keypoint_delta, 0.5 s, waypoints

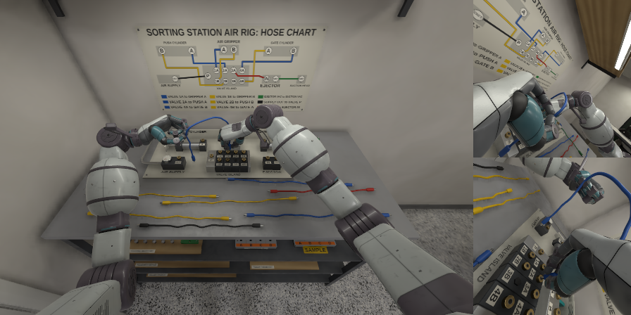R -30 557 636, -11 91 40, -99 -12 1, 2, tips 22 45 153, 33 67 154, 8 68 154. L -178 422 531, 92 20 -33, -37 21 -91, 0, tips 24 -47 134, 28 -65 136, 9 -56 78. Base. Head 0 45. Camera 663, 0 71 71, 100 0 0

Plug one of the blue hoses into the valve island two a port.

R495506504498499500506501500t501522492i497489495m499490495 L500500501t504477486i505521484m500500501 B500500500 E503499
